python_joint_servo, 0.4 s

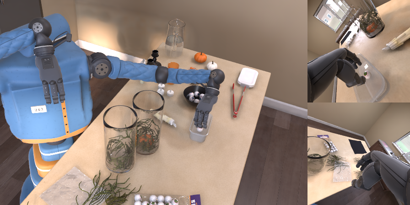R joints 141 7 -74 83 -86 107 -102, 430 27 375, 0 0 -100, 100 0 0, 40, tips 17 19 123, 26 76 125, 6 75 125, -15 76 121. L joints 20 71 26 67 98 -98 -76, 426 643 64, 20 0 -98, -60 79 -12, 36, tips 17 -21 123, 26 -74 125, 6 -72 125, -15 -72 121. Torso joints 297. Camera 1324 -18 1087, -69 32 -65, 36 93 7
right.servo_j([2.453, 0.127, -1.295, 1.456, -1.502, 1.867, -1.788])
right.gripper.move(0.040)
right.move_thumb(0.017, 0.019, 0.123)
right.move_index(0.026, 0.076, 0.125)
right.move_middle(0.006, 0.075, 0.125)
right.move_ring(-0.015, 0.076, 0.121)
left.servo_j([0.356, 1.244, 0.447, 1.166, 1.715, -1.711, -1.318])
left.gripper.move(0.036)
left.move_thumb(0.017, -0.021, 0.123)
left.move_index(0.026, -0.074, 0.125)
left.move_middle(0.006, -0.072, 0.125)
left.move_ring(-0.015, -0.072, 0.121)
torso.move(0.297)

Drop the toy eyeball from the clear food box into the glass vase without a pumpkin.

right.servo_j([2.453, 0.127, -1.295, 1.454, -1.502, 1.867, -1.789])
right.gripper.move(0.041)
right.move_thumb(0.016, 0.018, 0.124)
right.move_index(0.026, 0.075, 0.125)
right.move_ring(-0.016, 0.076, 0.121)
left.servo_j([0.278, 1.197, 0.468, 1.165, 1.699, -1.660, -1.371])
left.gripper.move(0.020)
left.move_thumb(0.017, -0.027, 0.124)
left.move_index(0.025, -0.064, 0.125)
left.move_middle(0.006, -0.064, 0.125)
left.move_ring(-0.014, -0.064, 0.121)
